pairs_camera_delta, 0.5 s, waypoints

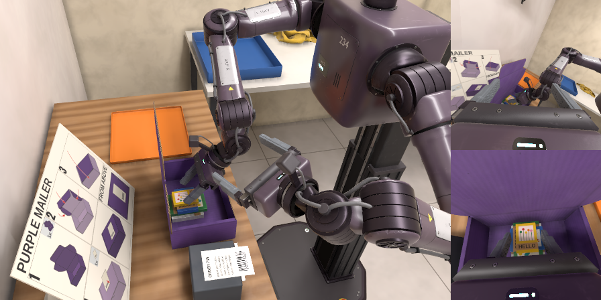R -107 111 991, -64 66 38, -23 -64 73, 63. L 33 18 669, -61 -40 69, 74 -59 31, 110. Base. Camera 816, 3 -75 -65

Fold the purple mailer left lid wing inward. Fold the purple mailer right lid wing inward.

R: position x=-3 y=-70 z=-12 rotation rx=+1.3 ry=-5.4 rz=-8.0 | L: position x=+0 y=+0 z=+0 rotation rx=-0.1 ry=+0.0 rz=+0.0 | base forward=+0 left=+0 turn_left=+0.0
